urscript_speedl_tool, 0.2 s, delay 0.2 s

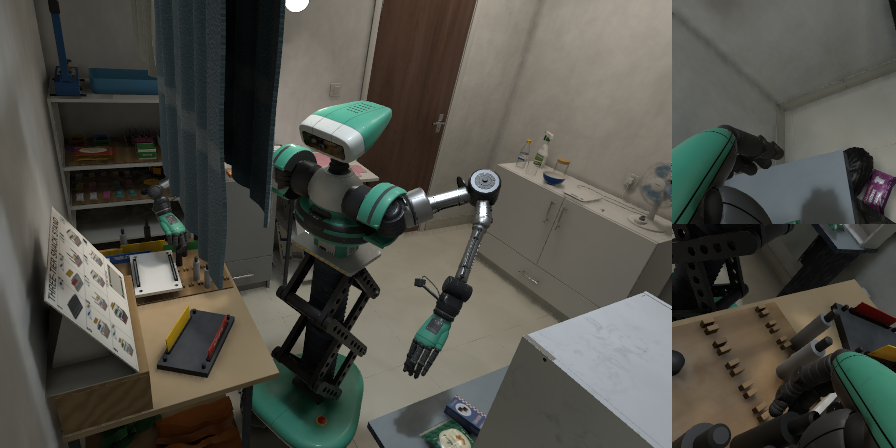R -483 925 1393, -1 100 0, 82 1 -58, 21, tips 15 29 124, 24 66 125, 7 63 126, -10 40 66, -21 39 59. L 347 863 880, 3 100 4, 64 -5 77, 96, tips 15 12 123, 21 -106 124, 4 -106 125, -13 -107 122, -28 -104 102. Base. Camera 1014, 6 47 88, 99 -13 0

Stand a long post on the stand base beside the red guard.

speedl(in_tool([0.000, -0.001, -0.083, 0.00, 0.00, 0.00]), a=5) # right
rq_move(204) # right
set_thumb([0.000, 0.000, 0.000]) # right
set_index([0.000, -0.018, -0.003]) # right
set_middle([0.000, 0.000, 0.000]) # right
set_ring([0.000, 0.000, 0.000]) # right
set_little([0.000, 0.000, 0.000]) # right
speedl(in_tool([0.000, 0.000, 0.000, 0.00, 0.00, 0.00]), a=5) # left
rq_move(0) # left
set_thumb([0.000, 0.000, 0.000]) # left
set_index([0.000, 0.000, 0.000]) # left
set_middle([0.000, 0.000, 0.000]) # left
set_ring([0.000, 0.000, 0.000]) # left
set_little([0.000, 0.000, 0.000]) # left
set_base([0.000, 0.000, 0.00])
